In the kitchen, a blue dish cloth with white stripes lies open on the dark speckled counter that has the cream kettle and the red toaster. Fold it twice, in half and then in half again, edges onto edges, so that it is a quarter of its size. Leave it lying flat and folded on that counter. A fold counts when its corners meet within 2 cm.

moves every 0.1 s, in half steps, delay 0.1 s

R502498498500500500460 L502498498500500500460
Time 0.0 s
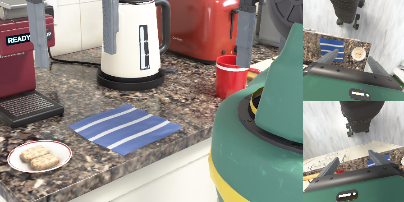C523 R554562442500600500422500438110e596437407 L473555418500600500422500438110e513445364

R496498502500490500460 L502500504500508500460
R483500508500474500460 L503502512500522500460
R462506520500456500460 L505512527500538500460
R441512532500442500460 L508524543500550500460
R420520542500434500460 L509538557500556500465
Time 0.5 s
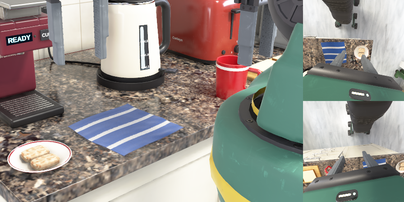C523 R548563445500600500438500421059e593439410 L474557422500600500411500454052e511446366

R405528551500432500472 L510550563502558500500
R400534555500432502500 L510560561502556500500
R400538553502434502500 L511564553502556500500
R403546551502434502500 L510570545502556502500
R407554547502432502500 L508574539502558502500
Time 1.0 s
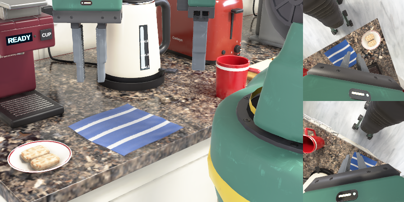C523 R523572459501600499495500400024e575451425 L476572437500600500400500504024e504457378

R415566544502432502500 L507578531500558500500
R424578541502432504500 L506580523502556500500
R441580530502434504500 L503574514502556500500
R464574519502434502500 L501562506502556500500
R481558510502444502500 L502542502502546502500
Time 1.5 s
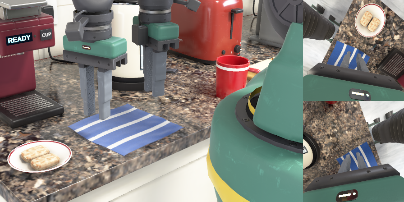C523 R503591469501600499553499415024e561475439 L477593444501600499416501554024e497472387

R494538503502462502500 L504526498502530502500
R500518498502482502500 L504512498502516500500
R502504498502494502500 L502502496500506500500
hold
hold
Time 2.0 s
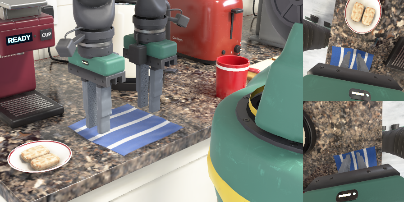C523 R501599470500600500572500431024e559484442 L477599444500600500428500570024e495477389

hold
hold
hold
R504496498 L504496498
R504494496 L504494498
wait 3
R502500500 L502500498
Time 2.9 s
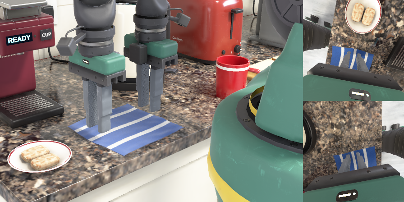C523 R502599469500600500572500430024e559483442 L477599444500600500428500570024e495477389

R502510500 L502510498
R504520500498500500500 L502520498
R502524500 L502524500
R502520500 L500520502
R502514498 L502508500
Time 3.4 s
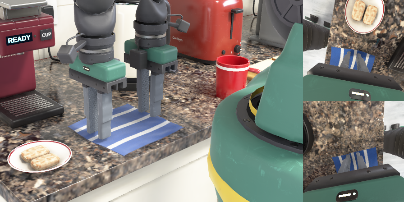C523 R502602470500600499572499430024e558486443 L477602444500600500428500570024e495480390

R502506498 L502494498
hold
hold
L500498500
hold
